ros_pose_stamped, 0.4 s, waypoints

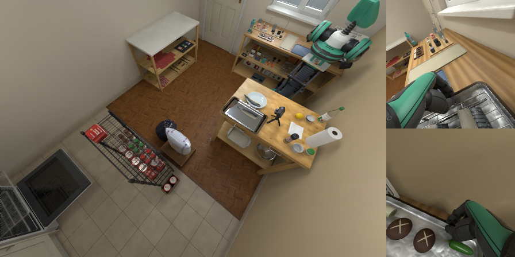R 553 -194 930, 28 -9 -96, 11 -99 12, 0, tips 16 42 123, 21 53 126, 5 54 124, -12 54 122, -27 55 109. L 598 233 929, 24 0 -97, 13 -99 3, 0, tips 15 -41 123, 19 -52 125, 4 -53 124, -12 -53 122, -28 -52 109. Base. Camera -2117 -119 2077, 29 32 -90, 77 -64 2
right_pose: {position: {x: 0.5528, y: -0.1942, z: 0.9300}, orientation: {x: 0.987, y: 0.064, z: 0.137, w: 0.052}}
right_gripper: {position: 0.0000}
right_thumb: {thumb_x: 0.0162, thumb_y: 0.0416, thumb_z: 0.1233}
right_index: {index_x: 0.0212, index_y: 0.0530, index_z: 0.1258}
right_middle: {middle_x: 0.0053, middle_y: 0.0540, middle_z: 0.1245}
right_ring: {ring_x: -0.0120, ring_y: 0.0542, ring_z: 0.1219}
right_little: {little_x: -0.0273, little_y: 0.0554, little_z: 0.1094}
left_pose: {position: {x: 0.5981, y: 0.2333, z: 0.9287}, orientation: {x: 0.990, y: 0.067, z: 0.121, w: 0.007}}
left_gripper: {position: 0.0000}
left_thumb: {thumb_x: 0.0146, thumb_y: -0.0406, thumb_z: 0.1233}
left_index: {index_x: 0.0190, index_y: -0.0524, index_z: 0.1246}
left_middle: {middle_x: 0.0036, middle_y: -0.0530, middle_z: 0.1237}
left_ring: {ring_x: -0.0119, ring_y: -0.0526, ring_z: 0.1220}
left_little: {little_x: -0.0276, little_y: -0.0524, little_z: 0.1089}
base: {forward: 0.0000, left: 0.0000, turn_left: 0.000}

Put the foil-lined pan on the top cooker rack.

right_pose: {position: {x: 0.5518, y: -0.1935, z: 0.9331}, orientation: {x: 0.987, y: 0.062, z: 0.138, w: 0.052}}
right_gripper: {position: 0.0005}
right_thumb: {thumb_x: 0.0198, thumb_y: 0.0742, thumb_z: 0.1051}
right_index: {index_x: 0.0192, index_y: 0.0311, index_z: 0.1146}
right_middle: {middle_x: 0.0051, middle_y: 0.0451, middle_z: 0.1199}
right_ring: {ring_x: -0.0114, ring_y: 0.0485, ring_z: 0.1195}
right_little: {little_x: -0.0270, little_y: 0.0532, little_z: 0.1088}
left_pose: {position: {x: 0.5969, y: 0.2325, z: 0.9318}, orientation: {x: 0.990, y: 0.071, z: 0.122, w: 0.009}}
left_thumb: {thumb_x: 0.0202, thumb_y: -0.0745, thumb_z: 0.1038}
left_index: {index_x: 0.0191, index_y: -0.0350, index_z: 0.1159}
left_middle: {middle_x: 0.0043, middle_y: -0.0455, middle_z: 0.1197}
left_ring: {ring_x: -0.0109, ring_y: -0.0443, ring_z: 0.1180}
left_little: {little_x: -0.0276, little_y: -0.0504, little_z: 0.1079}
base: {forward: -0.0076, left: 0.0055, turn_left: 0.050}
